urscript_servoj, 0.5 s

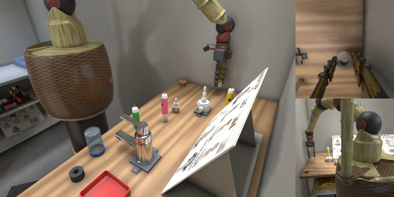R joints -5 59 18 59 0 44 37, 767 70 79, 0 0 -100, 52 85 0, 41. Torso joints 417. Base. Camera 515 -840 477, -13 87 -48, 99 11 -6
servoj([-0.0936, 1.0247, 0.3105, 1.0380, 0.0026, 0.7617, 0.6404])
rq_move(176)
set_torso([0.417])
set_base([0.000, 0.000, 0.0000])

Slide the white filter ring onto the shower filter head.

servoj([-0.0510, 0.8103, 0.3145, 1.1777, 0.0025, 0.8407, 0.5984])
rq_move(185)
set_base([0.000, 0.000, 0.0001])
